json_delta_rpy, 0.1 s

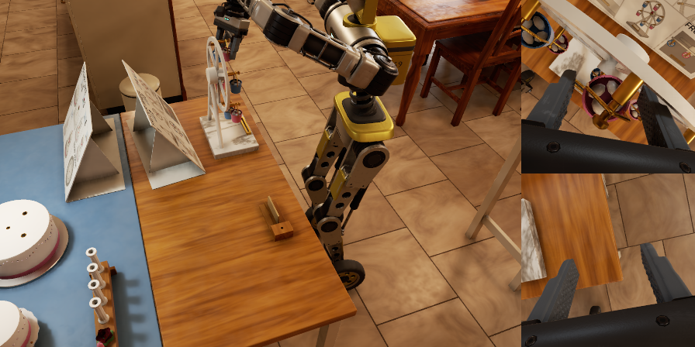R 440 -372 198, 43 9 -90, 19 -98 -1, 62. L 455 -81 356, 29 23 -93, 63 -77 0, 62. Base. Camera 527 1218 1069, -11 -70 -70, -99 14 1

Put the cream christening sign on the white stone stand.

{"left": {"position": {"x": -3.2, "y": -2.0, "z": 4.9}}}
